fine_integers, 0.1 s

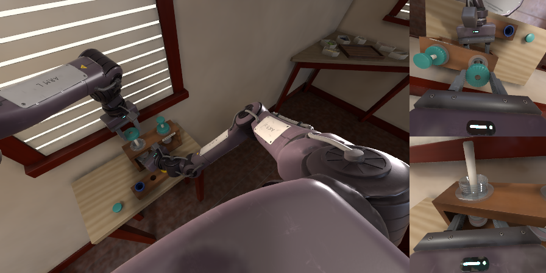R 594 -1 72, 85 42 -31, 44 -90 0, 58. L 598 1 213, 0 0 -100, -30 95 0, 54. Base. Camera 120 -41 706, 50 -32 -80, -53 -85 0
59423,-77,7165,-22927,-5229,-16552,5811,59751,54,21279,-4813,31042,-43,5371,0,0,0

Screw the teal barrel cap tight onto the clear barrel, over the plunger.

59426,-79,7163,-22930,-5234,-16553,5811,59750,163,20210,-4814,31044,-30,4882,-3,3,-1
